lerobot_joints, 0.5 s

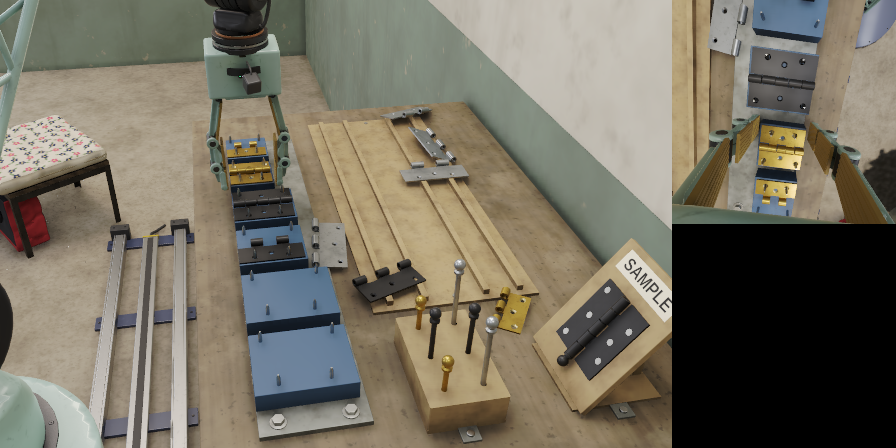R joints 31 32 117 0 30 149, 597 -346 53, 1 -1 -100, 0 100 -1, 85. Torso joints 82. Base. Camera -481 -301 659, 82 -15 -56, -18 -98 1
{"j1.pos": 31.4, "j2.pos": 31.8, "j3.pos": 117.5, "j4.pos": 0.1, "j5.pos": 30.0, "j6.pos": 148.8, "grip.pos": 48, "t1.pos": 81.9, "forward.pos": 0.0, "left.pos": 0.0, "turn_left.pos": 0.0}

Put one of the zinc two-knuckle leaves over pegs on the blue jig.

{"j1.pos": 31.6, "j2.pos": 30.8, "j3.pos": 116.9, "j4.pos": 0.2, "j5.pos": 31.6, "j6.pos": 148.5, "grip.pos": 49, "t1.pos": 81.9, "forward.pos": 0.0, "left.pos": 0.0, "turn_left.pos": 0.0}
